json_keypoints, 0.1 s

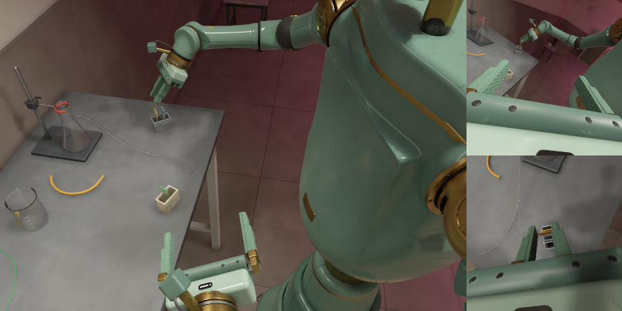R 445 -548 132, 59 18 -79, 29 -96 0, 24. L 355 100 353, -5 -99 -12, -97 2 26, 110. Base. Camera 367 423 859, -11 -68 -72, -99 16 0
{"right": {"points": [374.7, -569.3, 226.8, 438.7, -527.0, 132.0, 451.4, -569.4, 132.0]}, "left": {"points": [361.2, 219.1, 368.1, 292.1, 101.4, 370.1, 417.7, 98.9, 336.7]}, "base": [0.0, 0.0, 0.000]}

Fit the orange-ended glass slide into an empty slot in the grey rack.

{"right": {"points": [374.0, -569.1, 220.4, 438.7, -529.3, 125.5, 450.0, -567.0, 125.6]}, "left": {"points": [361.0, 219.1, 368.1, 291.9, 101.4, 370.1, 417.5, 98.9, 336.8]}, "base": [0.1, -0.1, 0.000]}
